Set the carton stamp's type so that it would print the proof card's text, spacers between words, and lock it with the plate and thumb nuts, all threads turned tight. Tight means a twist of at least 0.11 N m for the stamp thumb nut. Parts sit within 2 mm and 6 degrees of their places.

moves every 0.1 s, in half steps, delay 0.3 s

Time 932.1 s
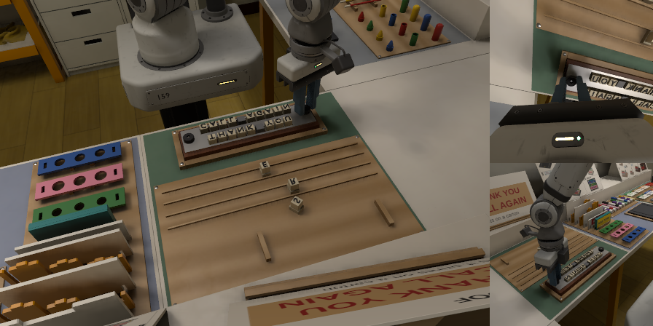C549 R523624400500600500414500449019e478495437

R500500500500612498500
R500500500500614498500
R500500500500614500500
R500500500500614498500
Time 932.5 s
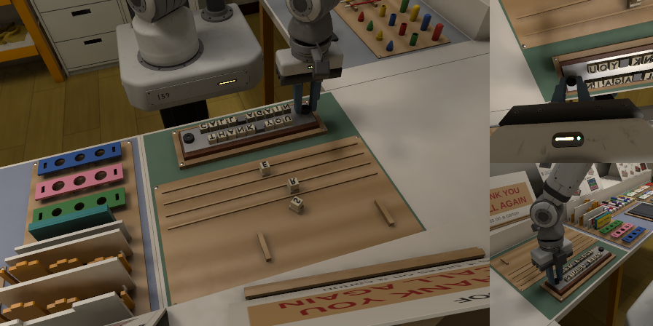C549 R523624400500600500400500494019e478495437

R500500500500614498500
R500500500500616500500
R500500500500616500500
R500500500500612500500
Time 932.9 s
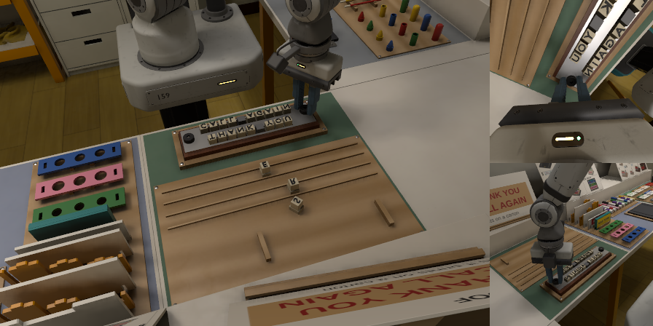C549 R523625400501600500429500571019e478495437

R500500500500594500500
R500500500500572500500
R500500498500542500500
R500500498500516500500
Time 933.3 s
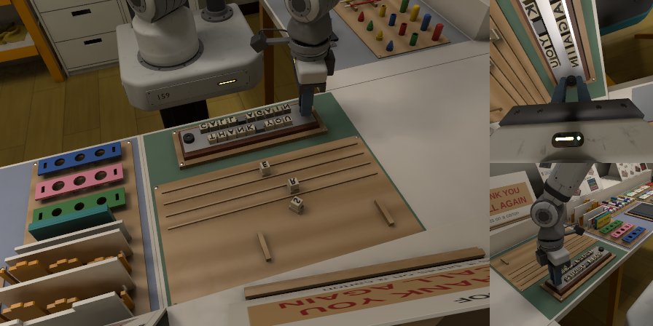C549 R523625400501600500515500599019e478495437

hold
hold
R500500500500494500510
R500500500500484500506
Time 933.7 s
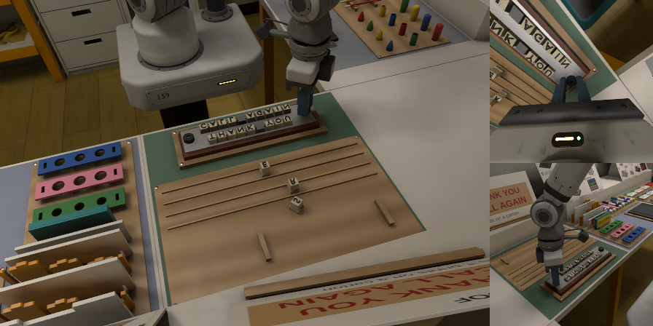C549 R523625400501600500540500592019e478495437

R500500500500458500500
R500500502500430500500
R500500502500408500500
R500500500500392500500
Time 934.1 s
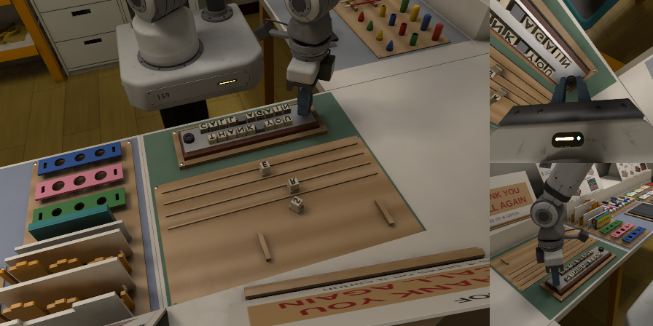C549 R523625400501600500535500594020e478495437

R500500500500386500500
R500500500500386500500
R500500500500386500500
R500500500500384500500
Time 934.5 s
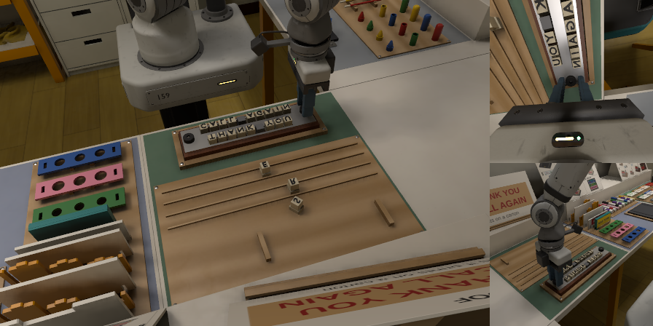C549 R523625400501600500473500596025e478495437

R500500500500384500500
R500500500500386500500
R500500500500386500500
R500500500500384500500
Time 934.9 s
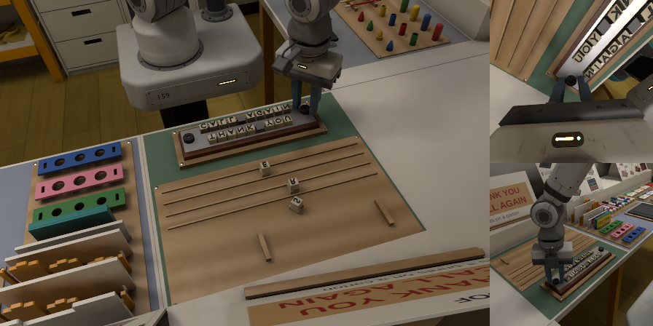C549 R523625400501600500406501533025e478495437

R500498500500384500500
R500498500500386500500
R500500500500386500500
R500500500498386500500
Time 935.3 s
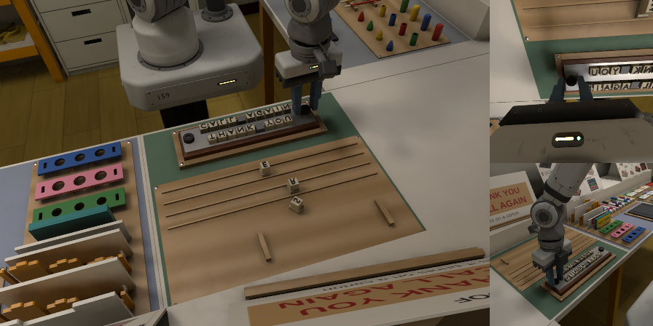C549 R523625400501600500408501460025e478495437

R500500500498384500500
R500500502500384500500
R500500500500386500500
R500500500500386500500
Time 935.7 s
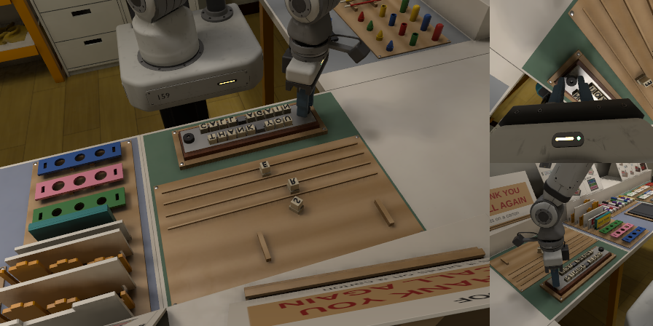C549 R523625400501600500469500405025e478495437

R500498500500384500500
R500498500498384500500
R500500500498386500500
R500500500500386500500
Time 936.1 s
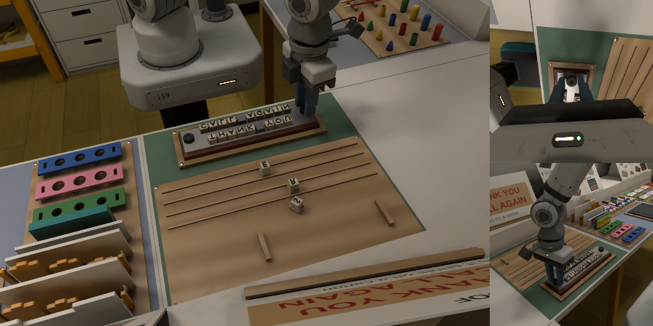C549 R523625400501600500551500414025e478495437

R500500500500386500500
R498500500500388500500
R500500500500404500500
R500500500500426500500
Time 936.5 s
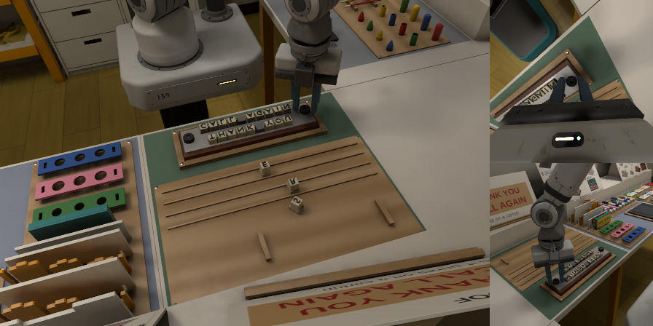C549 R523625400501600500598499482025e478495437

R500500500500458500500
hold
hold
hold
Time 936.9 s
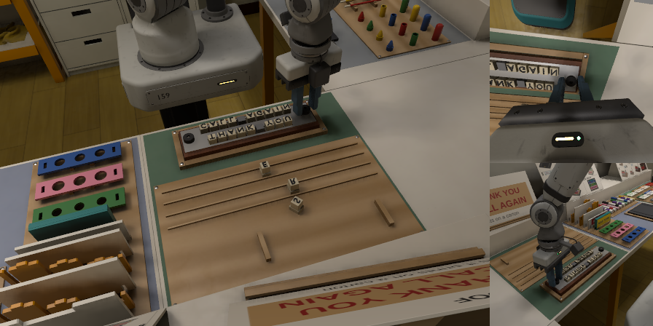C549 R523625400500600500587499550025e478495437

R500498500500506500475
R500498500500516500500
R500500500500542500500
R500500500500568500500
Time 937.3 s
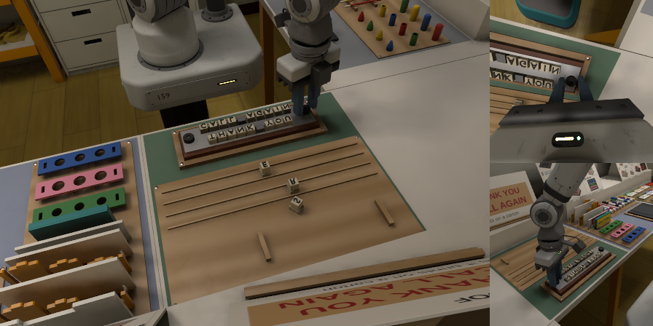C549 R523625400501600500584499555025e478495437

R500500500500592500500
R500500500500608500500
R500500500500614500500
R500500500500614500500
